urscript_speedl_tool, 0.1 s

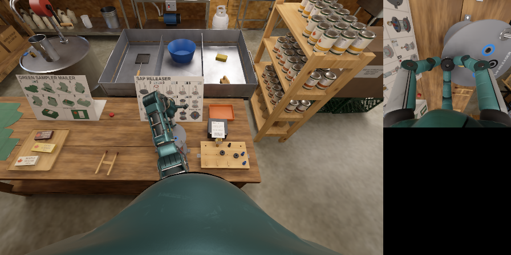R -117 697 479, 1 100 -1, -44 -1 -90, 28, tips 0 -23 151, 20 12 152, -17 10 152. Base. Head 1 57. Camera 900, 0 84 54, 100 0 0

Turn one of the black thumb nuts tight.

speedl(in_tool([0.001, -0.002, -0.005, 0.06, -0.08, -1.74]), a=5)
rq_move(203)
set_thumb([0.000, 0.000, 0.000])
set_index([0.022, 0.021, 0.003])
set_middle([0.000, 0.000, 0.000])
set_base([0.000, 0.000, 0.00])
set_head([0.00, 0.00])
